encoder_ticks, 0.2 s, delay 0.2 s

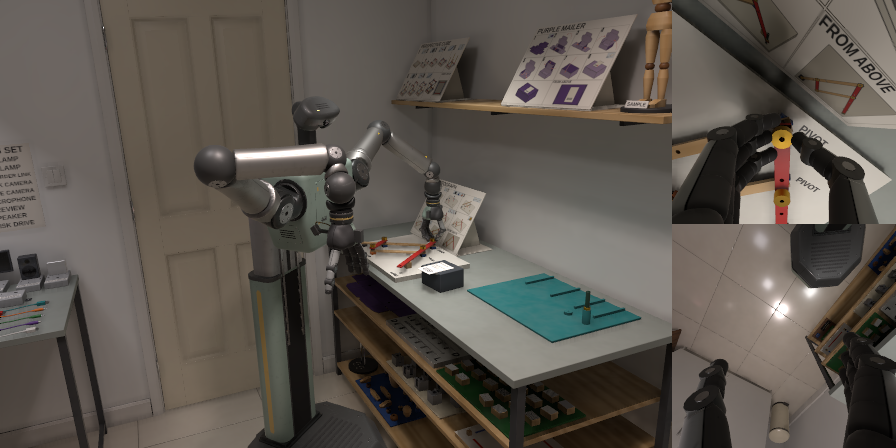R joints 163 60 -142 130 -84 33 55, 379 -346 296, 0 -1 -100, 0 100 -1, 126, tips 0 -75 145, 23 74 147, 0 74 147, -23 74 147. L joints 25 117 -72 95 -45 21 -103, 199 716 73, 0 0 -100, 100 -8 0, 20, tips 0 17 145, 23 -13 145, 0 -20 147, -23 -14 145. Torso joints 715. Base. Camera 1055 -1448 800, -51 82 -27, 85 52 -5
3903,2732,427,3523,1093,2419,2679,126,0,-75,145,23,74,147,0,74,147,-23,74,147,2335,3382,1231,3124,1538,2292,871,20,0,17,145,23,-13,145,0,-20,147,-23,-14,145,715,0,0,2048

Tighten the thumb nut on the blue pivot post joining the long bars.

3903,2732,427,3524,1093,2419,2680,126,0,-75,145,23,74,147,0,74,147,-23,74,147,2206,3410,1262,3140,1650,2324,365,5,0,12,143,23,-13,145,0,-12,145,-23,-15,145,715,0,0,2048
